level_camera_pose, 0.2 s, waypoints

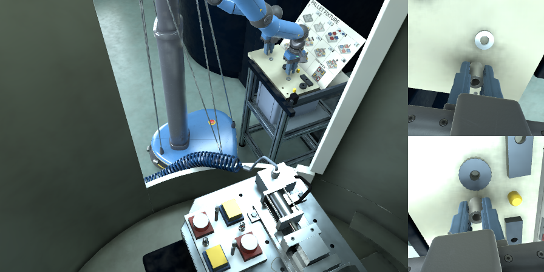R 444 1071 1308, -1 100 -1, 92 1 39, 19. L 351 1071 1477, 0 100 0, -92 0 -39, 19. Base. Camera 1252, 0 78 63, 100 0 0
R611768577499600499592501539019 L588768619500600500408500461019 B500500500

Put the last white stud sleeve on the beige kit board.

R611769577499600499592501539009 L588768619500600500408500461009
